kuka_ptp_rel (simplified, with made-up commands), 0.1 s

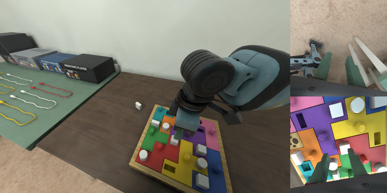R joints 130 36 -79 124 101 -100 24, 406 -124 84, 0 0 -100, -91 42 0, 39. L joints 121 135 -62 137 111 -104 -69, 171 504 113, 0 -1 -100, 96 26 0, 31. Torso joints 268. Base. Head -3 40. Camera 240 -4 378, 76 -4 -65, -5 -100 0

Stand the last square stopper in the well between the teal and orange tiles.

R: PTP_REL {A1 0.98, A2 1.33, A3 -1.03, A4 -2.81, A5 -0.10, A6 0.09, A7 -4.12}
